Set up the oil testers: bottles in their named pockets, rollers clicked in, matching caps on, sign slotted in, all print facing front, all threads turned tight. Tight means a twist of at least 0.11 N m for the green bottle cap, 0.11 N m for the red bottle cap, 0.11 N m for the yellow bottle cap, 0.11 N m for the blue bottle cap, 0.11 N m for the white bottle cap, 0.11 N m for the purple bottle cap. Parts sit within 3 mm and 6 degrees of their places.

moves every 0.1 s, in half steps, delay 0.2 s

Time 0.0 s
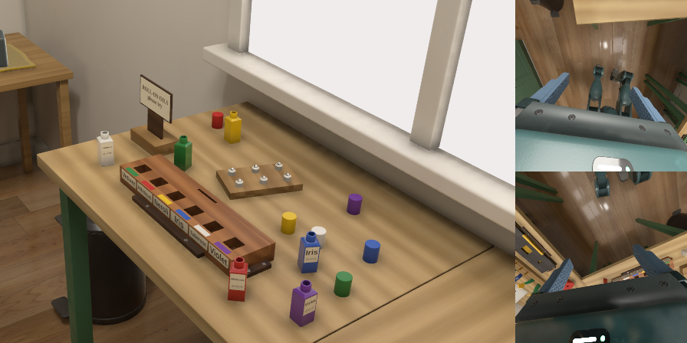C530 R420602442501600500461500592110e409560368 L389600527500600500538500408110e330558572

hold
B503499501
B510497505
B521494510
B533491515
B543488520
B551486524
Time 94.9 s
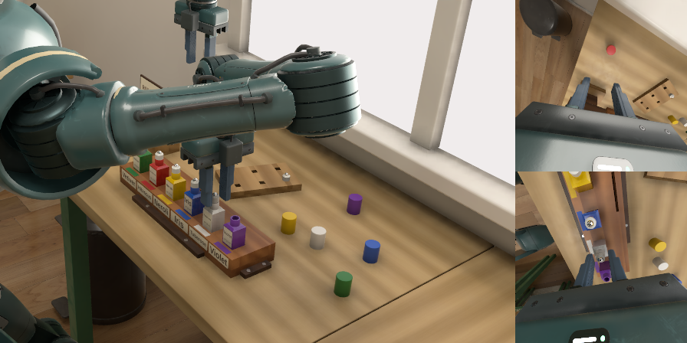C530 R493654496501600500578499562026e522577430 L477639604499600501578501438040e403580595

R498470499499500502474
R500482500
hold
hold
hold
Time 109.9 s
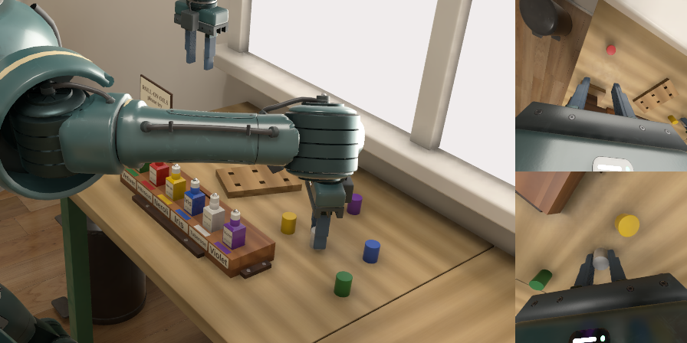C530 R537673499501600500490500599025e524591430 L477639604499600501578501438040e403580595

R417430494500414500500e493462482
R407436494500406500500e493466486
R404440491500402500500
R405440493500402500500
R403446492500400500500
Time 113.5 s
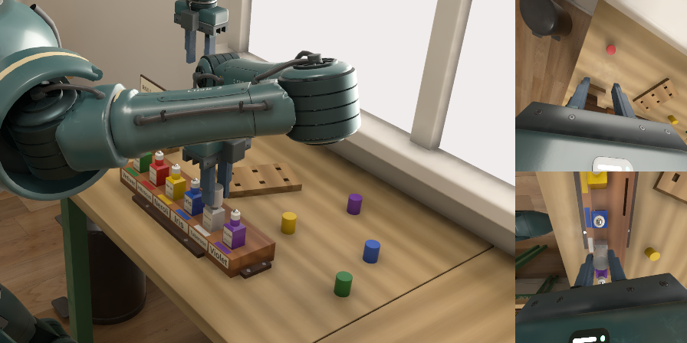C530 R492654496501600500572499569025e522579429 L477638604499600501578501438040e403580595

R500506504504624502500e498496499
R500506504504622502500
R500506504502622501500
R500506504502624501500e500496500
R500506504502624501500
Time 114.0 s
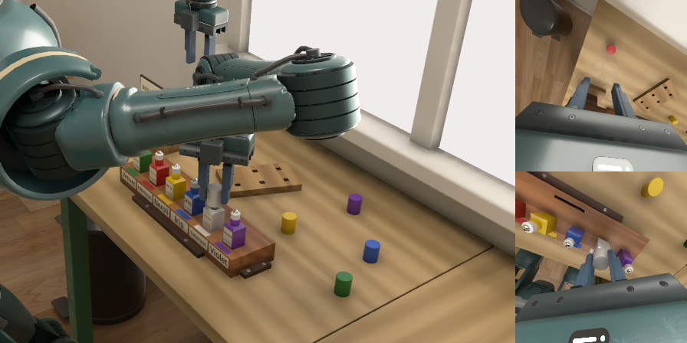C530 R492654496501600500595499469025e522578429 L477639604499600501578501438040e403580595

R501506503502622501500
R501506503502624501500e499492497
R501506503502624501500
R501506503502624501500
R501506503502622501500
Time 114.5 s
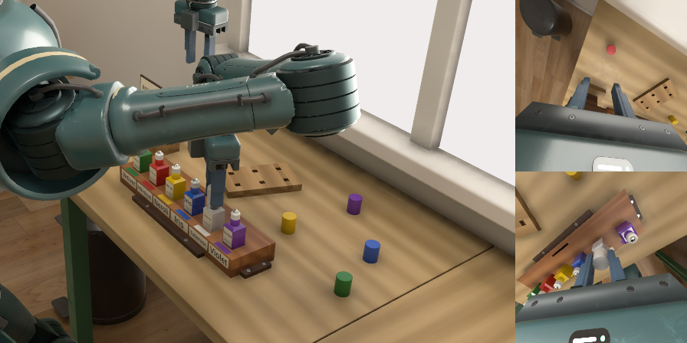C530 R492654496500600500516500401025e521576430 L477638604499600501578501438040e403580595

R501506503502614501510e499494502
R501504503502574501508
hold
R500500500500506500500
R500500500500494500500
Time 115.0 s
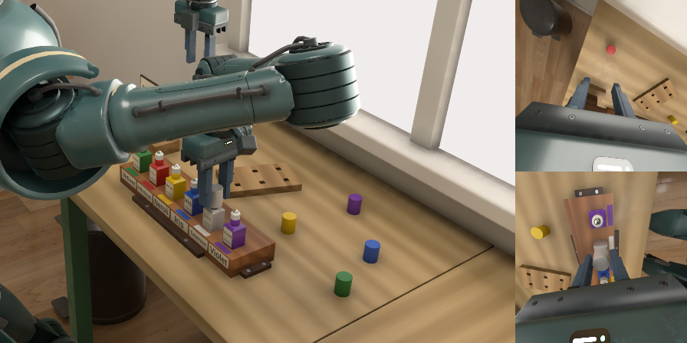C530 R492655496501600501429501430033e521575430 L477638604499600501578501438040e403580595

R500500500500456500500
R500500500501414498500
R500500500501390498500
R500500500501384498500e501502498
R500500500500386500500
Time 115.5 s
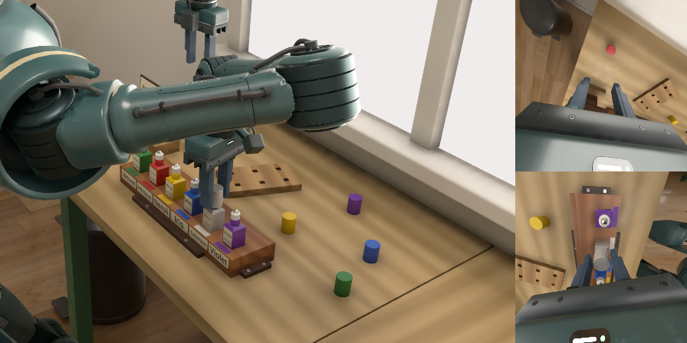C530 R492655496501600501450501413033e521576430 L477638604499600501578501438040e403580595

R500498500501386498500
R500500500501386498500
R500500500501386498500e500502500
R500500500498386499500
R500500500499386497500
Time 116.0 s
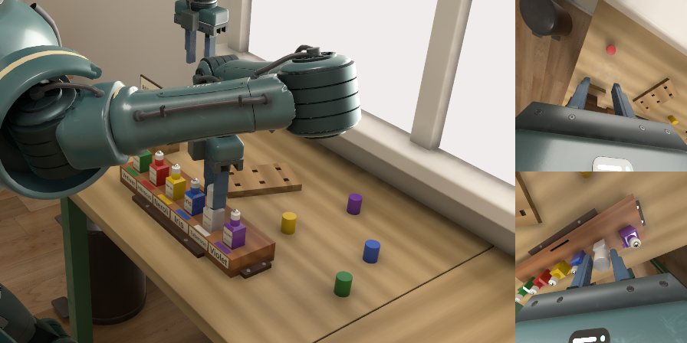C530 R492654496501600502548501412033e522578429 L477638604499600501578501438040e403580595

R500500500501386498500
R500500500500384500500e502504496
R500500500500386500500
R500500500501386498500e500502500
R500500500501386498500
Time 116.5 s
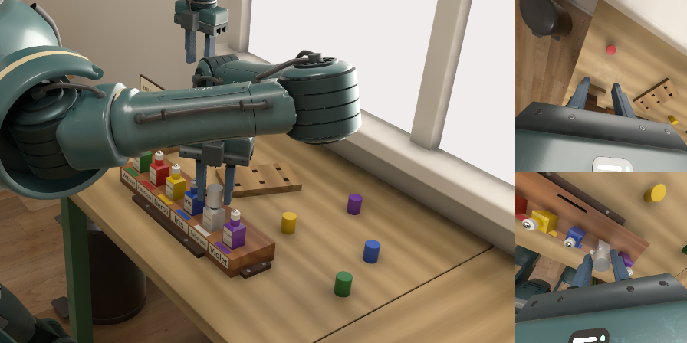C530 R492654496501600501600499495033e522579429 L477639604499600501578501438040e403580595

R500500500500386500500
R500500500500386500500e500504500
R500500500501386498500
R500500500501386498500
R501500498500386500500e498500499
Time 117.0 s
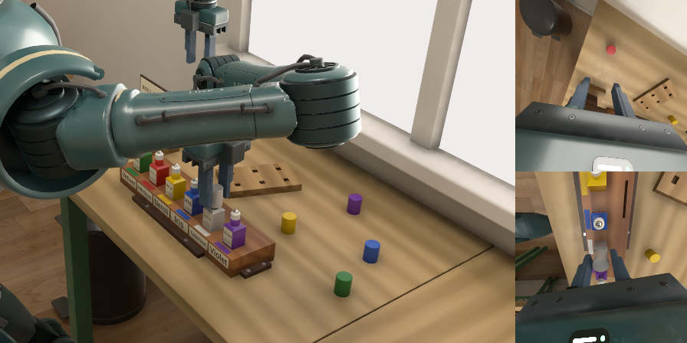C530 R492654496500600501556499583033e522580429 L477639604499600501578501438040e403580595

R502500501500386500500
R500500500501386498500
R500500500501386498500
R500500500499392497467e501500503
R500500500499430497500
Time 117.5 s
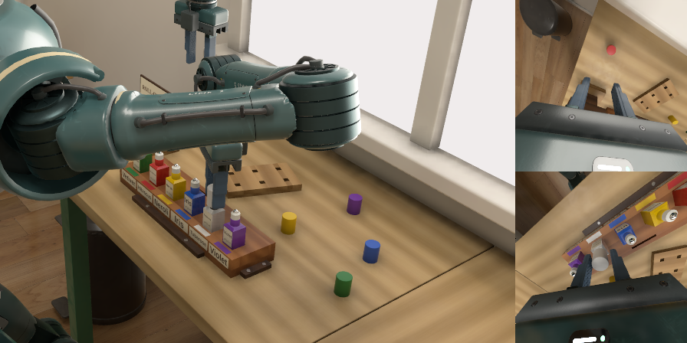C530 R492654496500600502459499591033e522581429 L477639604499600501578501438040e403580595

R500500500500472500500
hold
hold
hold
R498500499500550500500
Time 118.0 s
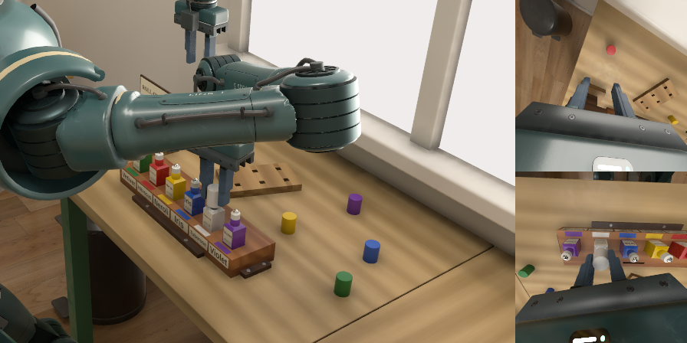C530 R492654496500600501419500559025e522581429 L477638604499600501578501438040e403580595

R498500499499598502500
R499500502499622502500e500492500
R499500502501624503500
R497500501501624503500
R497500501501624503500e499498502
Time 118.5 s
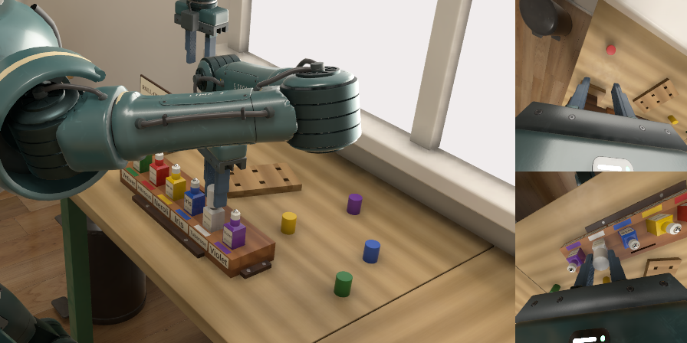C530 R493654496501600501462500593025e522581429 L477639604499600501578501438040e403580595

R497500503503624503500
R498500504504626502500e498494499
R498500504503626503500
R498500504503626503500
R498500504504624502500e498494499
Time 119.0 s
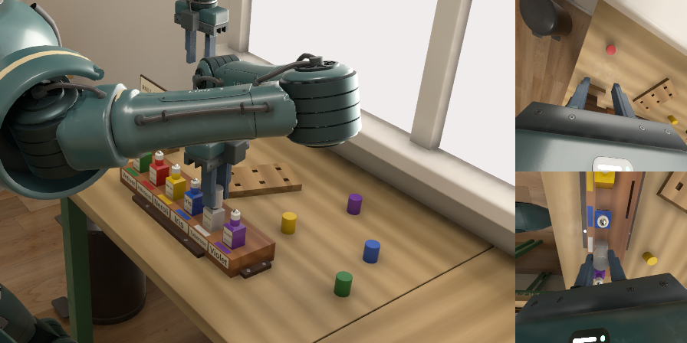C530 R493655496501600500566499575025e522579429 L477638604499600501578501438040e403580595

R498500504504624502500
R500500504504626502500
R500500504504626502500e498496499
R500500504502626501500
R500500504502624501500
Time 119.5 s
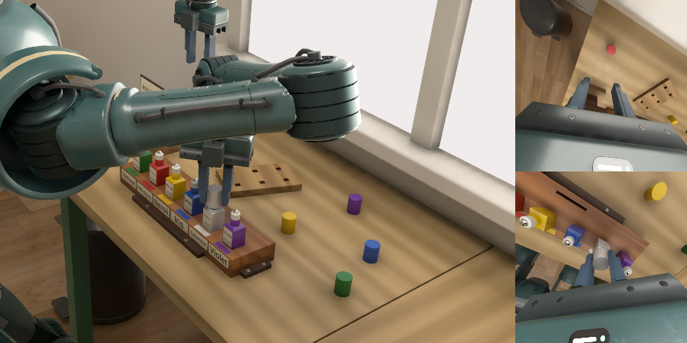C530 R492655495501600500597499475025e522578430 L477638604499600501578501438040e403580595

R500500504502624501500e498494499
R502500505503624499500
R502500505503626499500
R503500503503624499500e498492499
R503500503502626501500
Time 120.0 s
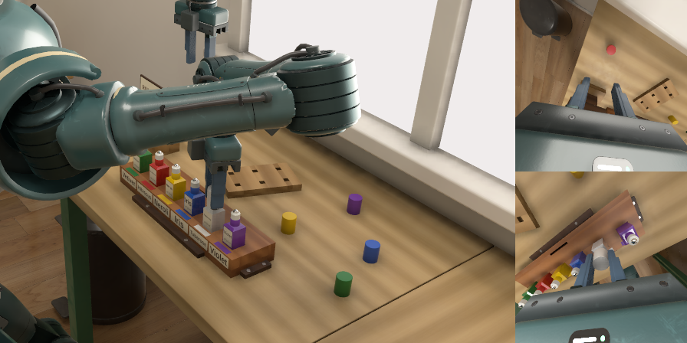C530 R492655496500600500521500402025e522577430 L477639604499600501578501438040e403580595

R503500503502616501510
R501500503503576499508
hold
R500500500500506500500
R501500498500492500500
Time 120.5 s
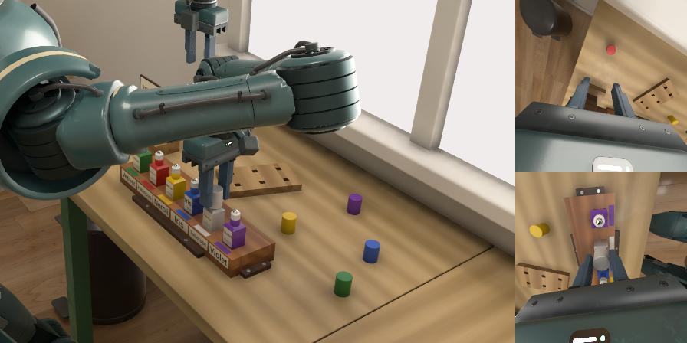C530 R492655496500600501431501428033e521576430 L477638604499600501578501438040e403580595

R501500498500450500500e497494501
R500500500501406498500
R499500502501382498500
R500500500501376498500
R501500498499374497500e501506503
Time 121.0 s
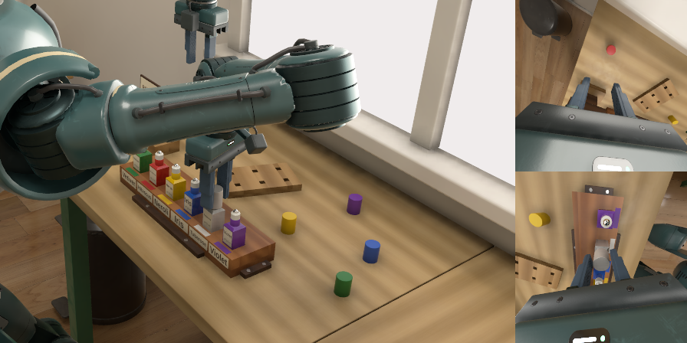C530 R492655496500600501455502411033e521576430 L477639604499600501578501438040e403580595

R500500500501376498500
R499500502501376498500
R500500500500376500500e500504500
R501500498499374497500
R502500501501376498500
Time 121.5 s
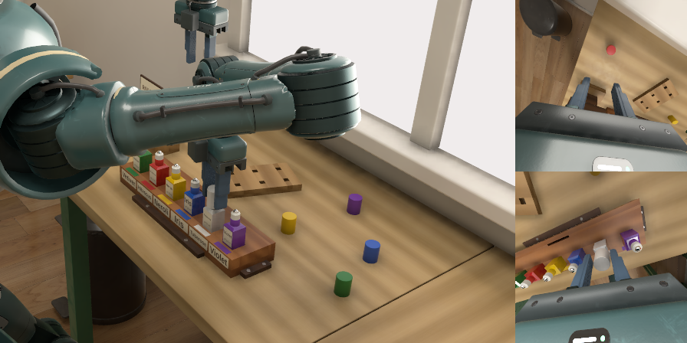C530 R492655496501600502559501420033e522578429 L477638604499600501578501438040e403580595

R500502500501376498500e501504498
R500500500500376500500
R500498500501376498500
R500500500501376498500e501504498
R500502500501376498500
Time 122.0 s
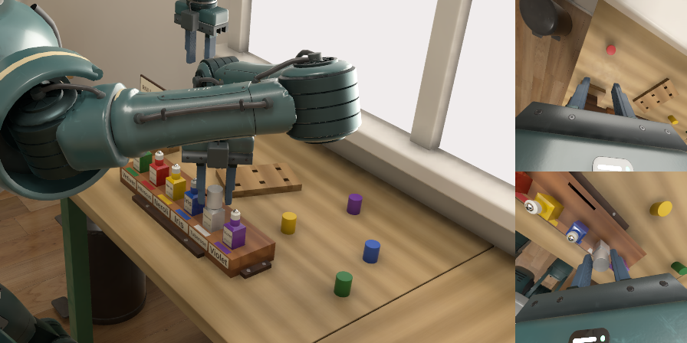C530 R492655496501600501598499518033e522579429 L477639604499600501578501438040e403580595

R500500500498376499500
R500500500498378499500e502504501
R500500500501376498500
R500500500501374498500e500502500
R500500500501376498500
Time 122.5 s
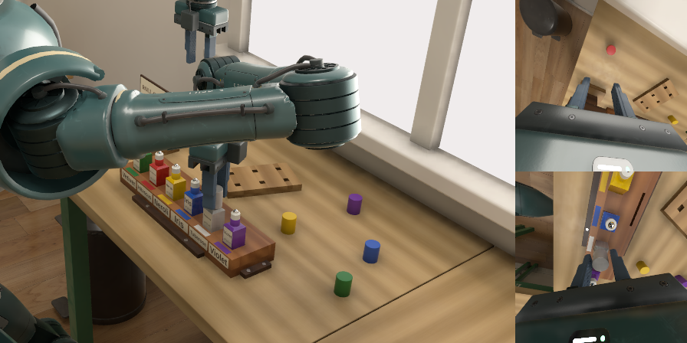C530 R492655496501600501529499596033e522580429 L477638604499600501578501438040e403580595

R500500500500376500500e499502502
R500500500500384500467
R500500500501424498500
R500500500501470498500
R500500500500494500500
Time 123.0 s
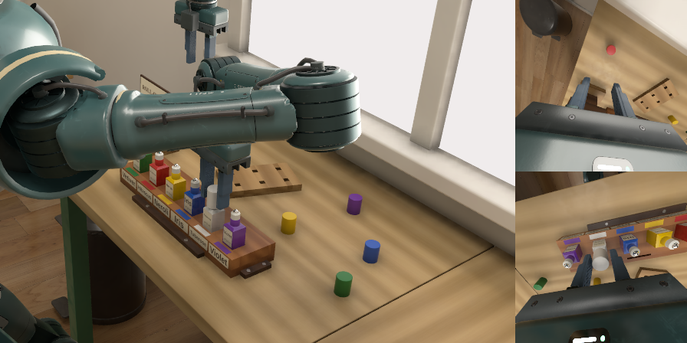C530 R492655496500600501428499570029e523581429 L477639604499600501578501438040e403580595

R500500500500508500500
R500500500500550500500
R500500500499594502500e498494505
R499500502499618502500
R499500502501624503500
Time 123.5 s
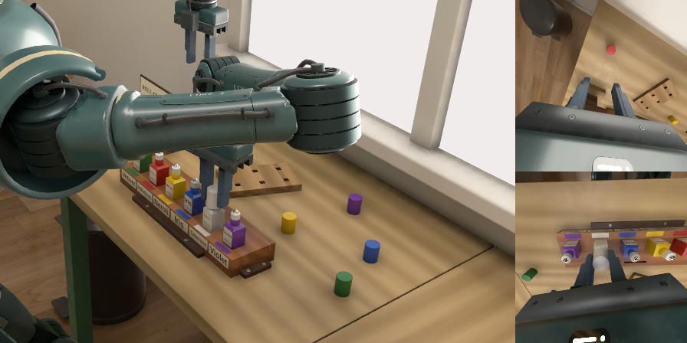C530 R492655496501600501428500569025e523582429 L477638604499600501578501438040e403580595

R499502502502624501500e499494497
R499502502501626503500
R498500504501624503500
R498500504501624503500e500496500
R498500504504624502500
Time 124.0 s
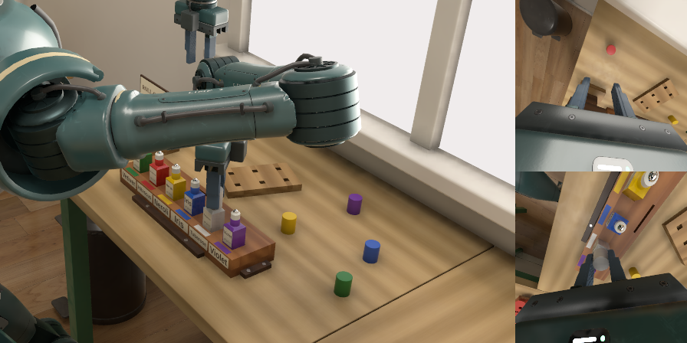C530 R493655496501600500528499596025e522580429 L477639604499600501578501438040e403580595

R498500504504626502500
R498502504504624502500e499496497
R498500504504626502500
R498500504504626502500
R500500504504624502500e499496497
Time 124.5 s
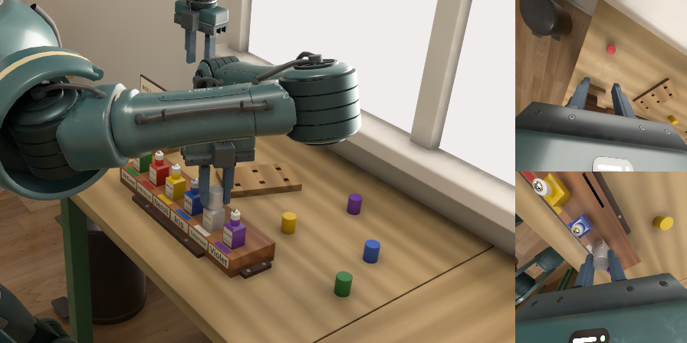C530 R492655496501600500598499519025e522579430 L477638604499600501578501438040e403580595

R500500504502624501500
R500500504502624501500
R500500504502626501500e500494496
R500500504504626502500
R500500504502624501500
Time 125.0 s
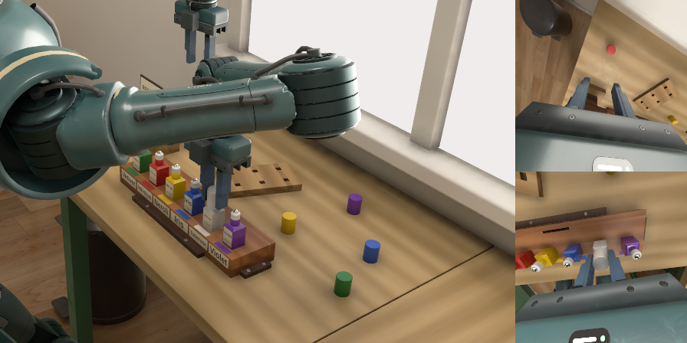C530 R492655496501600500561499421025e522578430 L477638604499600501578501438040e403580595

R501500503502624501500e498494499
R501500503502624501500
R501500503503616499510
R501500503503576499508
R501500503502530501500
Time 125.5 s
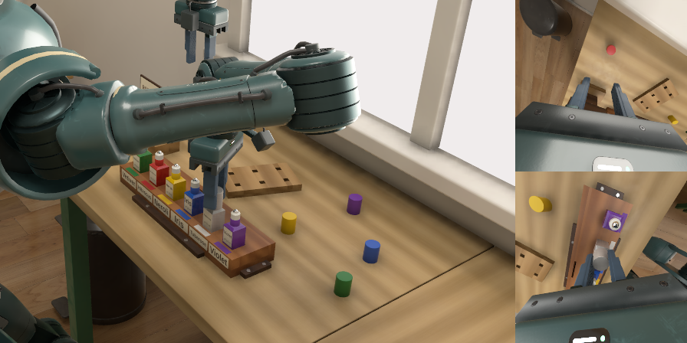C530 R492655496500600500456500410025e522576430 L477638604499600501578501438040e403580595

hold
R500500500500500500500
hold
hold
R501500498500454500500e498494499
R499500497501408498500
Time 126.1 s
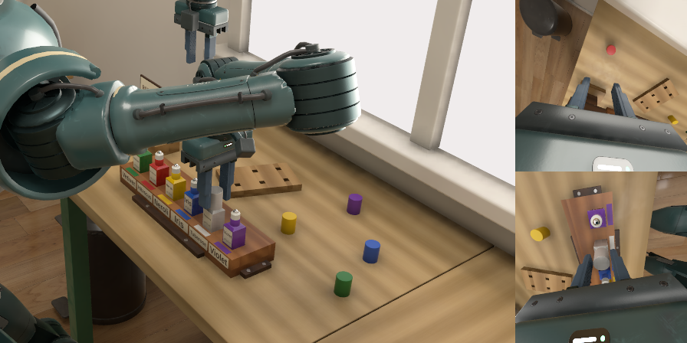C530 R492655496500600501428501430033e522577430 L477639604499600501578501438040e403580595

R499500497501386498500
R500500500501384498500
R500500500499384497500
R500500500499384497500e501500503
R500500500500386500500
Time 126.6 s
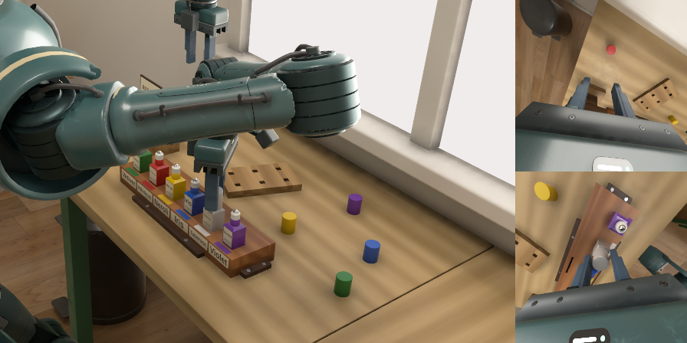C530 R492655496500600502493502400033e522577429 L477639604499600501578501438040e403580595

R500500500500386500500
R500500500501386498500e500506500
R500500500501382498500
R500500500501384498500
R500500500500384500500e500502500
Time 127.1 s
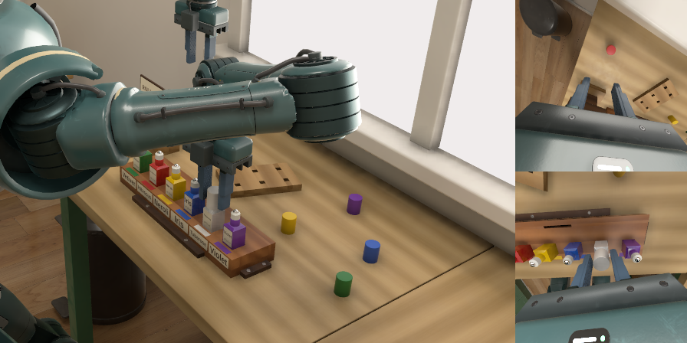C530 R492655496501600501582500442033e522579429 L477639604499600501578501438040e403580595

R500500500500384500500
R500500500501384498500
R500500500501382498500e500502500
R500500500501384498500
R500500500501384498500
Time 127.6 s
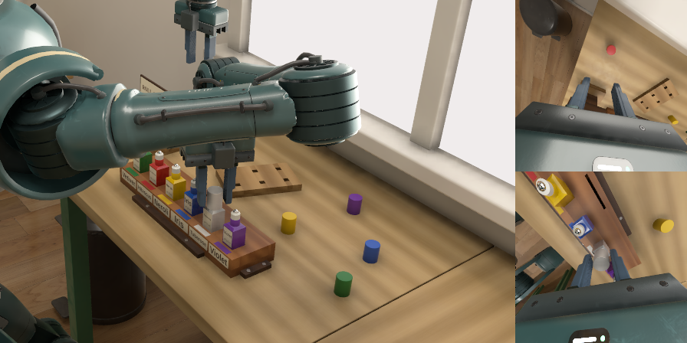C530 R492655496501600501591499541033e522580429 L477639604499600501578501438040e403580595

R500500500498386499500e501502503
R500500500498384499500
R500500500501384498500
R501500498501384498500e501500494
R500500500501384498500
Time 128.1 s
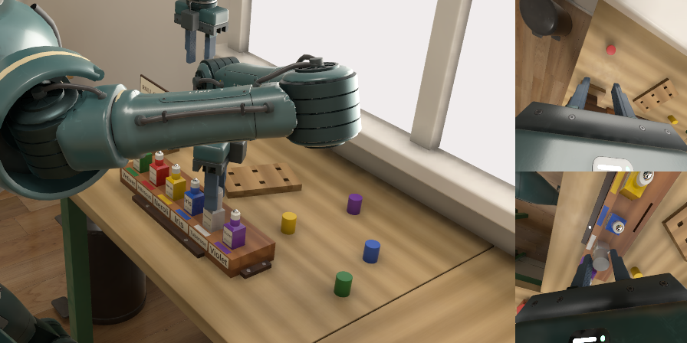C530 R492655496500600501511499599033e522580429 L477638604499600501578501438040e403580595

R499500502500384500500
R500500500500392500467
R501500498500430500500
R500500500501472498500
hold
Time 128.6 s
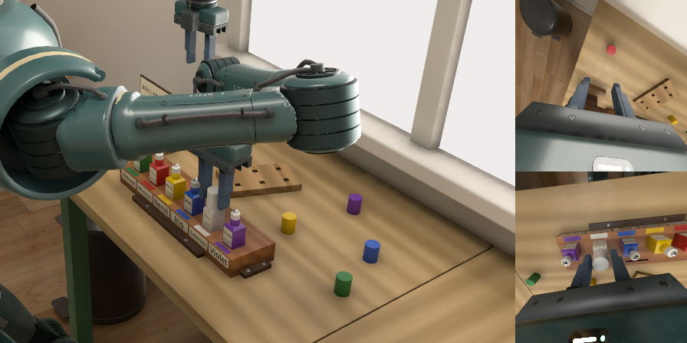C530 R492655496500600501422499562031e523582428 L477639604499600501578501438040e403580595

R499500502500508500500e499490502
R499500502500546500500
R500500500500588500500
R500500500499612502500
R500500500501616503500e498496499
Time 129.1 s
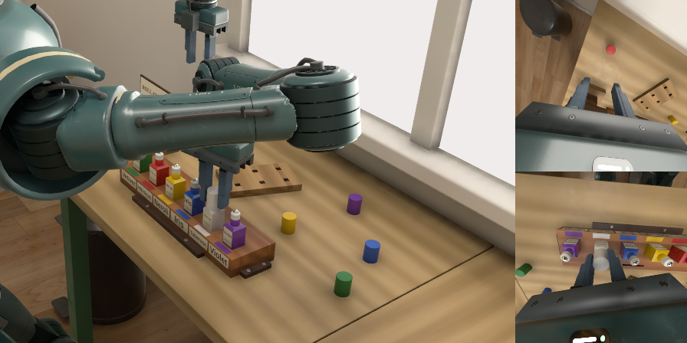C530 R492655496501600501421500562025e522581429 L477638604499600501578501438040e403580595

R499500502502614501500
R499500502502616501500
R499500502501616503500e499498502
R500500500501618503500
R499500502501618503500
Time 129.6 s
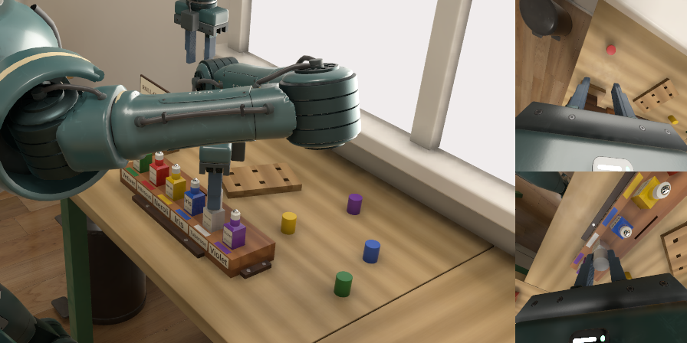C530 R492655496501600501510499599025e522581429 L477639604499600501578501438040e403580595

R499500502501616503500e498496499
R499500502501614503500
R499500502502616501500
R499500502502616501500e499498502
R499500502502618501500
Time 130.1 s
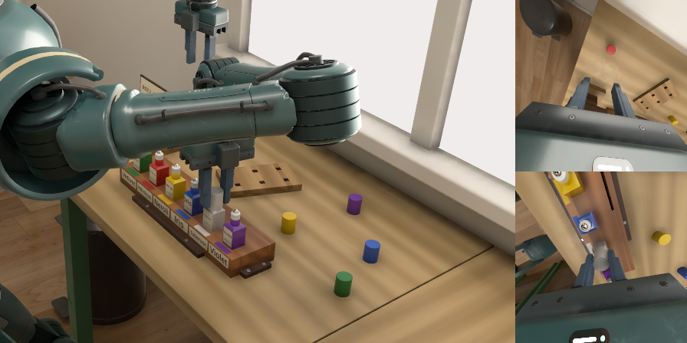C530 R492656496501600501591499541025e522579429 L477639604499600501578501438040e403580595

R499500502501616503500e498494499
R499500502501616503500
R499500502502616501500
R499500502502616501500e498492499
R499500502502616501500
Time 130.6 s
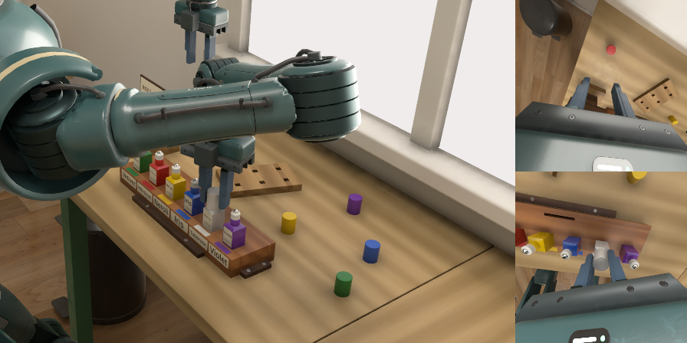C530 R492656496500600500582500443025e522579430 L477639604499600501578501438040e403580595

R499500502502616501500
R498500504502616501500
R498500504502616501500e500496500
R501500503502618501500
R501500503502612501500
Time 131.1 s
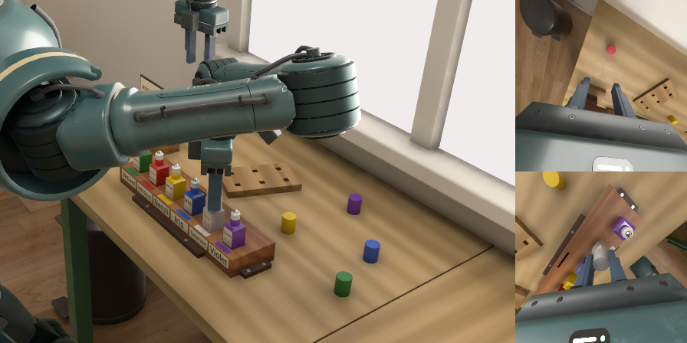C530 R492656496501600501494501400026e522578430 L477638604499600501578501438040e403580595

R501500503502574501500
R502500501502532501512
Re498494499
hold
hold
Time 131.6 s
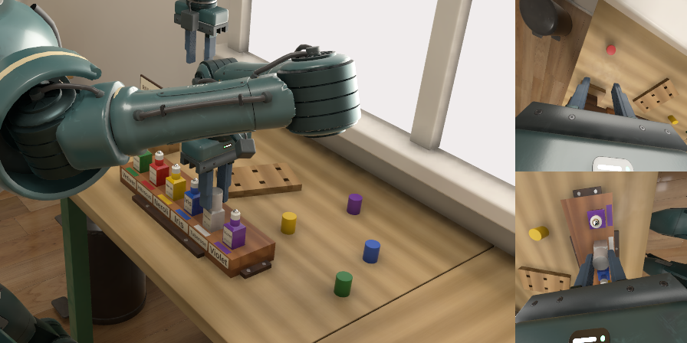C530 R492656496500600501429501429025e522577430 L477639604499600501578501438040e403580595

hold
hold
R500480500498500499500
R504458500498494499506
R531448498498468499500
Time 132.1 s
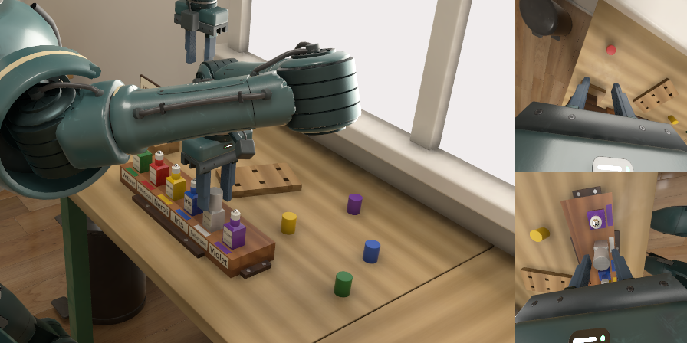C530 R492656496500600501428501430038e522576430 L477639604499600501578501438040e403580595

R565456496498438499500
R589478495499416502500
R601500494500404500500
R604522493500398500500e503526479
R606534492500396500500e503524488
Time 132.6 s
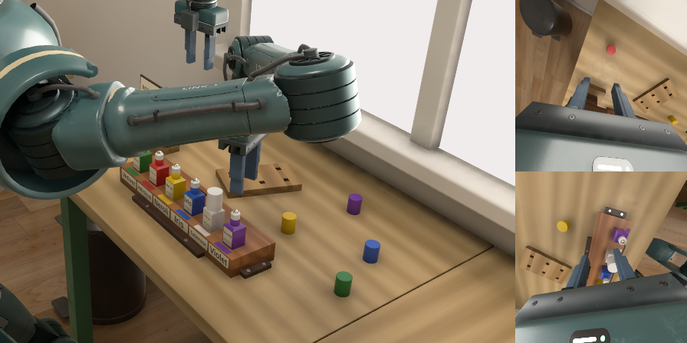C530 R506646495500600500467500405044e521575423 L477639604499600501578501438040e403580595

R605538494501396498500
R605538494501396498500
R606540492499394497500
R606540492499396497500
R605540494501396498500
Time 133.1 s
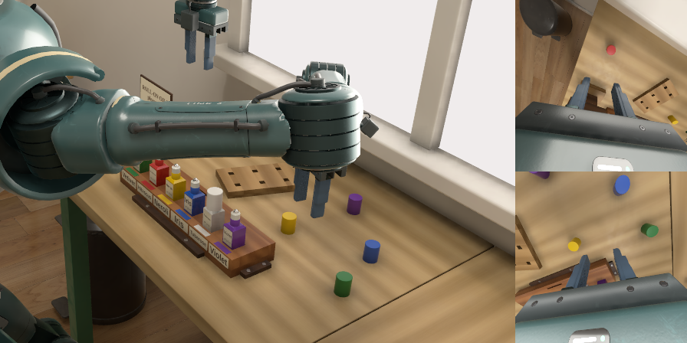C530 R534654493500600500555500417044e522583420 L477638604499600501578501438040e403580595

R601538494500400500500
R580534496500420500500e506522531
R553528499501446498500e504512526
R526518500501472498500
hold
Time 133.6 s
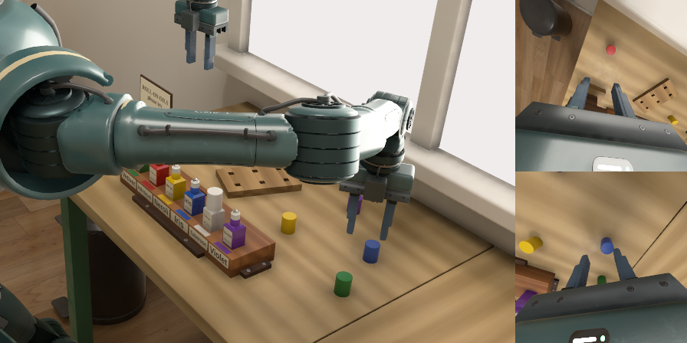C530 R558664492500600499598500482044e524590426 L477638604499600501578501438040e403580595

hold
hold
hold
R500516500
R501534498
R501544498
